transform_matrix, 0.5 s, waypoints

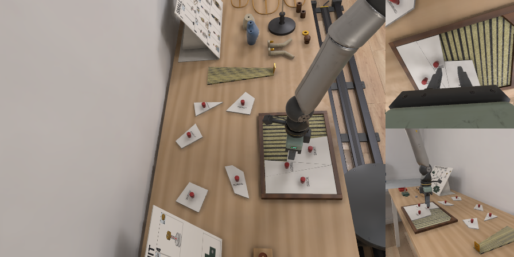R 444 74 63, 3 0 -100, -17 -99 0, 38. Base. Camera 552 694 1062, 19 -58 -80, -98 -8 -17
matrix: 0.985 -0.170 0.034 0.444 -0.170 -0.985 -0.005 0.074 0.035 -0.001 -0.999 0.063; gripper: 0.038
base: 0.000 0.000 0.000

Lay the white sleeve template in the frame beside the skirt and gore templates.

matrix: 0.938 0.326 0.117 0.614 0.324 -0.945 0.043 0.146 0.125 -0.002 -0.992 0.064
